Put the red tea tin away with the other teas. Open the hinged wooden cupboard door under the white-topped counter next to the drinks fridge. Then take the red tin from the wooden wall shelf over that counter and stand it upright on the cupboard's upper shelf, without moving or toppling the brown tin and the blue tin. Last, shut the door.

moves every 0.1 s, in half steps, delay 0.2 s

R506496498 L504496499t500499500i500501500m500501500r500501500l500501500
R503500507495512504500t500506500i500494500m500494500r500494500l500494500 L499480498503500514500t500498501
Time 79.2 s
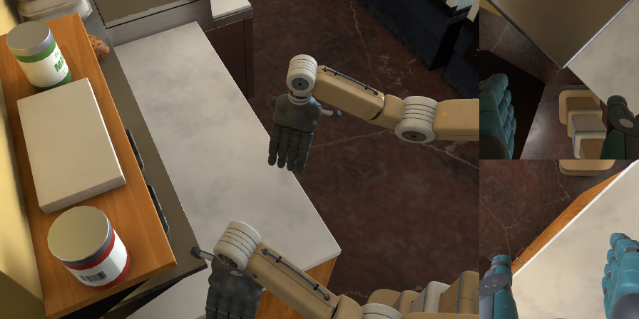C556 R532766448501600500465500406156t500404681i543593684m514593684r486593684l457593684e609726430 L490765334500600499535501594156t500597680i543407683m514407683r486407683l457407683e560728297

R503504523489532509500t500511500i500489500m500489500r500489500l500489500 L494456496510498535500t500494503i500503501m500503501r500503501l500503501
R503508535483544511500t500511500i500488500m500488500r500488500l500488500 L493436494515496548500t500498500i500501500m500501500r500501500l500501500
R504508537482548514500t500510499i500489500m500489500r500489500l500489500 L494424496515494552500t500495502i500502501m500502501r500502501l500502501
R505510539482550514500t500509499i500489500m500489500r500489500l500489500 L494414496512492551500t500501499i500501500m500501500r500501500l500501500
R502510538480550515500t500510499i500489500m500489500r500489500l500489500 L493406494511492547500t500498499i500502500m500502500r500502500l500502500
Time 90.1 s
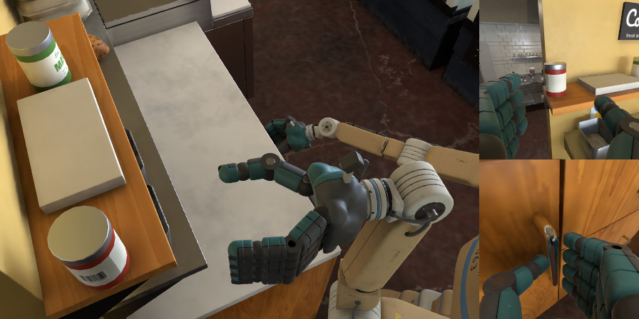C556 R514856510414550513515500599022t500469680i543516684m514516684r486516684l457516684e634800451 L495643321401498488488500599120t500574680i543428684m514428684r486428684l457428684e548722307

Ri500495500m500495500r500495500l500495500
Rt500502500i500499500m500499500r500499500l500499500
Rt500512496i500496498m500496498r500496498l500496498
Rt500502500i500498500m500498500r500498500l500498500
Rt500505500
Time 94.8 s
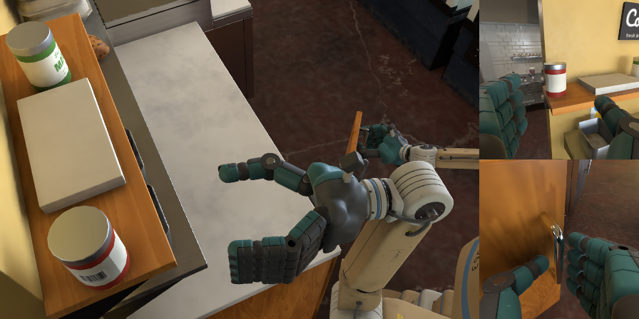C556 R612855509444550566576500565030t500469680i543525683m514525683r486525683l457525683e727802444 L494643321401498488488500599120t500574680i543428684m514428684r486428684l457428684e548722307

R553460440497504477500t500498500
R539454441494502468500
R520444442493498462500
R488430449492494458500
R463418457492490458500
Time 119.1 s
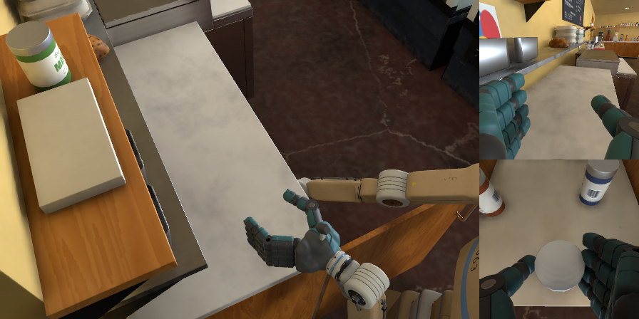C556 R502892430441576474460500591072t500450680i543548684m514548684r486548684l457548684e609800422 L510743372429510569570500572109t500569680i543434684m514434684r486434684l457434684e577813305

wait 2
Rt500519498i500491499m500491499r500490499l500491499
Rt500506500i500497500m500497500r500497500l500497500
Rt500499500i500501500m500501500r500501500l500501500
Rt500499500i500502500m500502500r500502500
Rt500498500i500502500m500502500r500502500l500502500
Rt500498500i500502500m500502500r500502500l500502500
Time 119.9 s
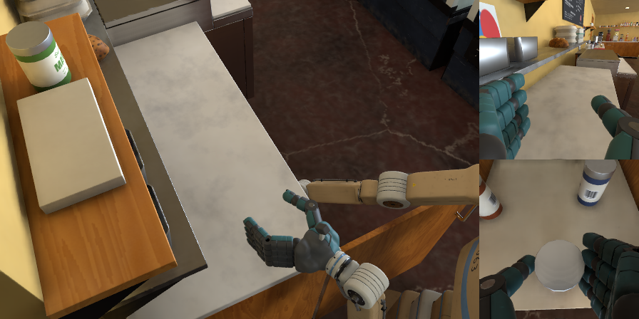C556 R502892430440576475461500592074t500449680i543548684m514548684r486548684l457548684e609800421 L510743372429510569570500572109t500569680i543434684m514434684r486434684l457434684e577813304

R512492493t500494500i500505500m500505500r500505500l500505500
Rt500489500i500508500m500510500r500511500l500508500
Rt500491500m500511500
Rm500506500r500505500
Rt500497500m500502500
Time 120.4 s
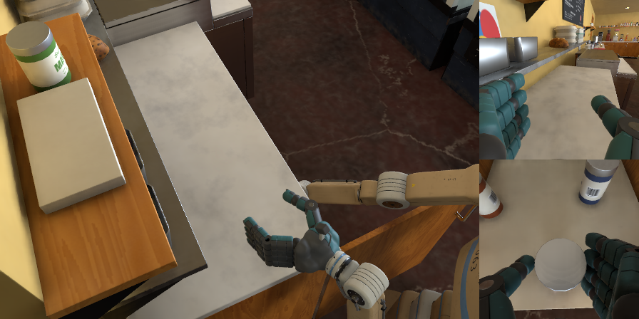C556 R502894429441576474461501592088t500442680i543556684m514556684r486556684l457556684e609801421 L510743372429510569570500572109t500569680i543434684m514434684r486434684l457434684e577813305

hold
R512488497500498500500
R526478511500488500500
R540468525501476502500
R550462532500470504500
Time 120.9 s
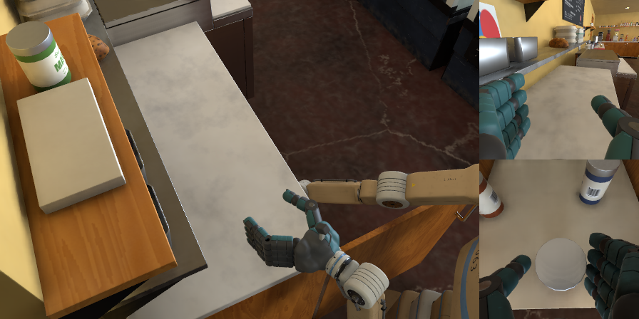C556 R503893429441577473459501591095t500438680i543559684m514559684r486559684l457559684e609800421 L510743372429510569570500572109t500569680i543434684m514434684r486434684l457434684e577813305

R551458529496470506500t500497500i500502500m500502500r500502500l500502500
R561456534493474503500i500503500m500503500r500503500l500503500
R573452542492478501500
R584448548492482501500t500498500
R587446545494484500500t500498500i500502500m500502500r500502500l500502500
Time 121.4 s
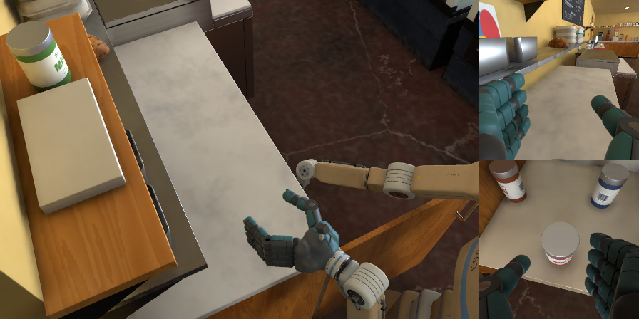C556 R515884439448574458438501579098t500437680i543561684m514561684r486561684l457561684e618804431 L510743372429510569570500572109t500569680i543434684m514434684r486434684l457434684e577813304

R587440538495484498500i500501500m500501500r500501500l500501500
R583434529495484498500t500498500i500501500m500501500r500501500l500501500
R580426522495486498500i500501500m500501500r500501500l500501500
R577424514497486497500t500498500
R576420506499486498500i500501500m500501500r500501500l500501500
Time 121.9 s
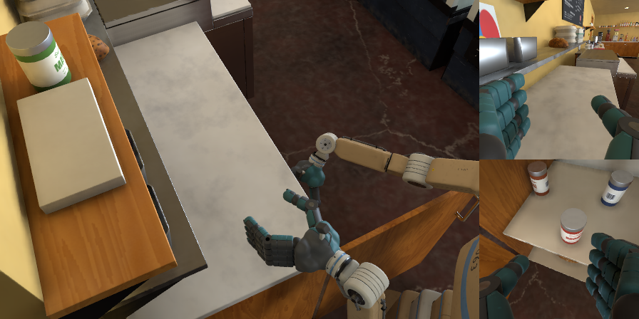C556 R540867451455573448427505569102t500435680i543562684m514562684r486562684l457562684e642811446 L510743372429510569570500572109t500569680i543434684m514434684r486434684l457434684e577813304

R576416497499486498500i500501500m500501500r500501500l500501500
R579418487501488497500i500501500m500501500r500501500l500501500
R581422482503490497500t500499500i500502500m500502500r500502500l500502500
R583428477504490499500
R584430473504488499500t500498500
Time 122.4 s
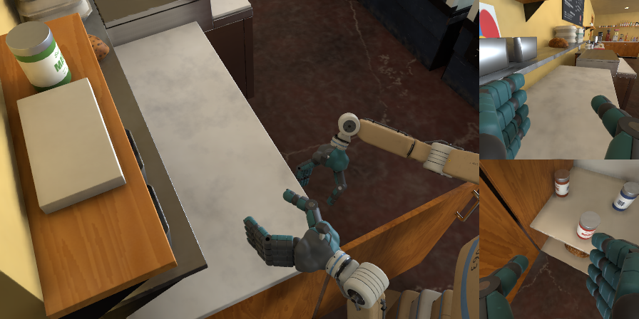C556 R558848451461575446422504562103t500434680i543563684m514563684r486563684l457563684e658810454 L510743372429510569570500572109t500569680i543434684m514434684r486434684l457434684e577813304

R585432470506488498500
R582432469505490496500i500501500m500501500r500501500l500501500
R582430467505490496500
R580428468505488496500t500498500i500501500m500501500r500501500l500501500
R581428461506486493500
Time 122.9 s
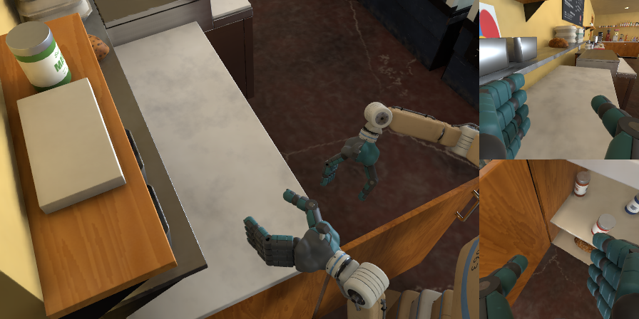C556 R581830445467579448417501556106t500433680i543564684m514564684r486564684l457564684e680800465 L510743372429510569570500572109t500569680i543434684m514434684r486434684l457434684e577813304

R578434453508488493500i500501500m500501500r500501500l500501500
R576446441508488493500
R575456431508488493500
R568470423504492494500
R560484420500494494500
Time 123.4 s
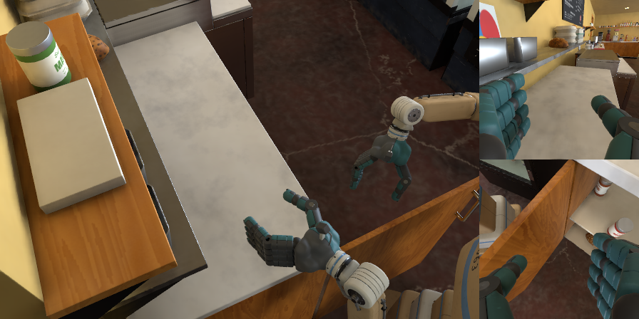C556 R602814433476585453412501547108t500431680i543565684m514565684r486565684l457565684e697773476 L510743372429510569570501572109t500569680i543434684m514434684r486434684l457434684e577813304

R551494423499496496500
R539504432
R524524453
R513544478
R505558496
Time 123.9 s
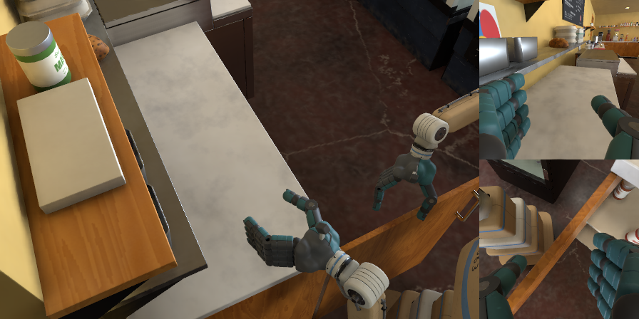C556 R615813414480586454410502544108t500431680i543565684m514565684r486565684l457565684e703755477 L510743372429510569570500572109t500569680i543434684m514434684r486434684l457434684e577813304

R503560501
R502534499
R502508499
R502496499
hold
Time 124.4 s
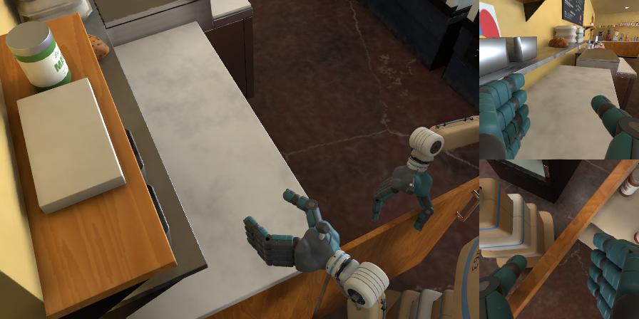C556 R615827413480586453410503544108t500431680i543565684m514565684r486565684l457565684e705786468 L510743372429510569570500572109t500569680i543434684m514434684r486434684l457434684e577813304

R501496502
R490494519503494503500
R478490537509488507500
R467488552515488511500
R461484563517490515500
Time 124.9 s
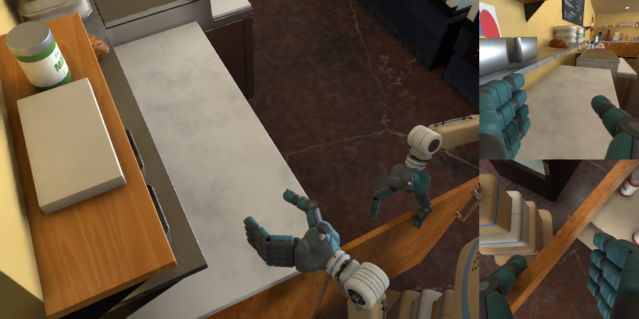C556 R613826415480586454409501541110t500430680i543565684m514565684r486565684l457565684e704786469 L510743372429510569570500572109t500569680i543434684m514434684r486434684l457434684e577813304

R455482564518490518500
R449480561522490521500t500502501
R443480557522490523500
R440480554521490524500
R436480550519490525500t500503500
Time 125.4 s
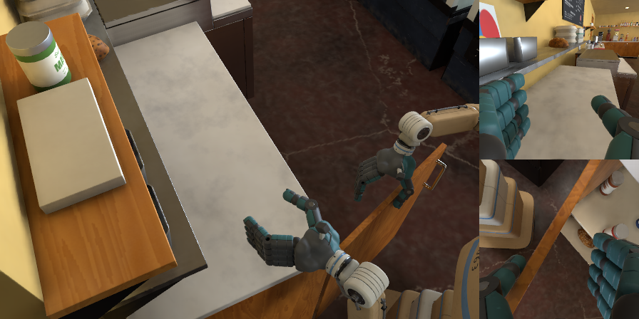C556 R600822432470589466407480530110t500430680i543565684m514565684r486565684l457565684e700780473 L510743372429510569570500572109t500569680i543434684m514434684r486434684l457434684e577813304

R434478544519492525500
R431480539517494526500
R429480533516494528500
R427480527514494529500t500502500
R427482523511494528500
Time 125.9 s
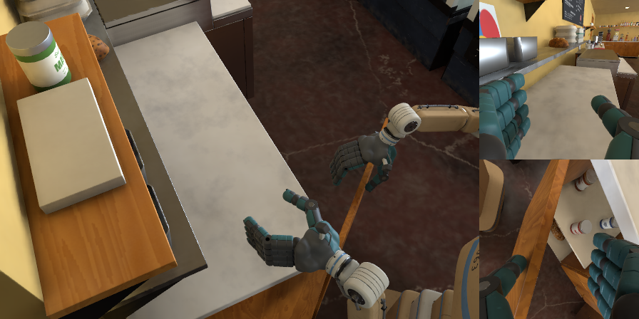C556 R581818446452585477412455517109t500431680i543565684m514565684r486565684l457565684e692785472 L510743372429510569570500572109t500569680i543434684m514434684r486434684l457434684e577813304

R425482517509496529500
R424482514508498529500
R424484509505500528500
R427486506502500527500t500501500
R433488499502500525500
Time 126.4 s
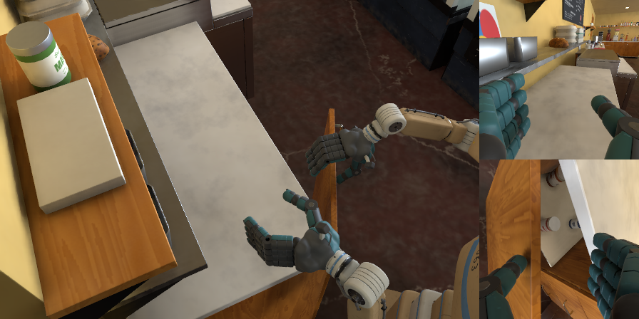C556 R560814451433572480426433508108t500431680i543565684m514565684r486565684l457565684e682797467 L510743372429510569570501572109t500569680i543434684m514434684r486434684l457434684e577813304

R439490494500500522500
R447492491499500518500t500499500
R453490491500502515500
R461492490501502513500
R465494488500502511500
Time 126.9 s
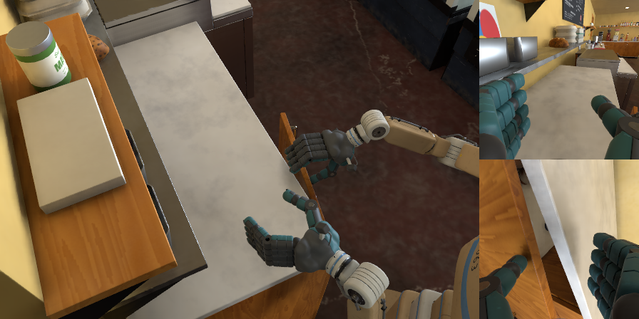C556 R541812451421557479440420508108t500432680i543565684m514565684r486565684l457565684e670807459 L510743372429510569570500572109t500569680i543434684m514434684r486434684l457434684e577813304

R470496489499502509500
R472494490499500507500
R477494490500500506500
R480494489
R483496490500500504500
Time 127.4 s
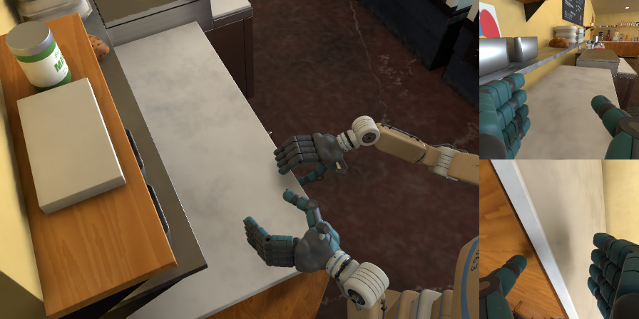C556 R531811448416550479448415508108t500431680i543565684m514565684r486565684l457565684e661813452 L510743372429510569570500572109t500569680i543434684m514434684r486434684l457434684e577813304

R483496490499498503500
R491496493
hold
hold
L500498496
